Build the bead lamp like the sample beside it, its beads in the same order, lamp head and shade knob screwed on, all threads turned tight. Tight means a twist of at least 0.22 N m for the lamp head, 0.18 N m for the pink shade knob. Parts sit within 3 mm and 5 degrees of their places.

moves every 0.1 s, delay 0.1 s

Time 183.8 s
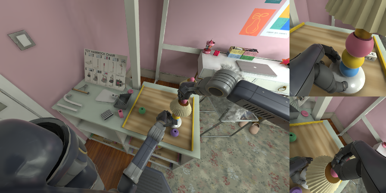C548 R552604338500600501480499598000t525550618i523557624m505555622r490543556l478542551e624557266 L546656337566572521521509403058t515491624i524417625m508417625r490460566l479460559e479627235

R504503499t495516491i497483493m500490495
R504503500t494512494i497485495m500491497 Lt486502498m497502501
R502502502t493507497i499487496m501494498 Lt486502499
R501502504t493504499i500489497m501496499 Lm496502501
R501501505t493503499
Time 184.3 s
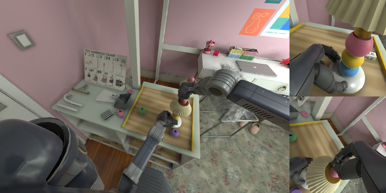C548 R551603339500600501480499598000t525550619i522557625m505554623r490543556l478542551e623557267 L546656337566572521521510403058t514490624i524417625m507417625r490460566l479460559e479627235

R501500504t492503500i498490497m500497499 Lt486502499
R501497503t492502500i498491497 Lt487502498
R502493503m500498499
R503488502t493502499
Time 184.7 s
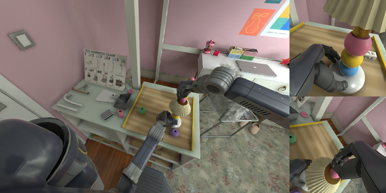C548 R550602340500600500480500598000t524548621i523557626m506554623r490543556l478542551e622556269 L546656337566572521521509403058t515490625i524417625m506417626r490460566l479460559e479627235

R503488501499498500500t494501499i499493497m500500501r499500501
R503494501499490500500t495492501i500501499m500508502r500499502l501499502 Lt487503499
R504500500500484500500t496480503i501513500m500517503r500498506l500499503e503501496 Lt488503499m499502500
R504503499500483500500t497475503i501515500m500520502r500498509l500499505e503502495 Le493499497
